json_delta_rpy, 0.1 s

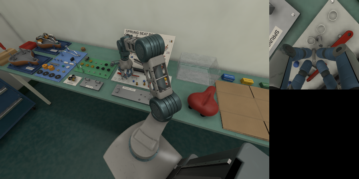R 529 -244 837, 0 0 -100, 46 -89 0, 20, tips 0 -20 157, 20 0 157, 0 20 158, -19 0 158. Camera -2 115 1466, 47 -39 -79, -64 -77 0

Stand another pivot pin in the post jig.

{"arm": {"grip": 0.09, "thumb": {"thumb_x": 0.0, "thumb_y": 5.6, "thumb_z": 0.1}, "index": {"index_x": -3.9, "index_y": 0.0, "index_z": 0.0}, "middle": {"middle_x": 0.0, "middle_y": -4.8, "middle_z": -0.3}, "ring": {"ring_x": 5.3, "ring_y": 0.0, "ring_z": -0.1}}}
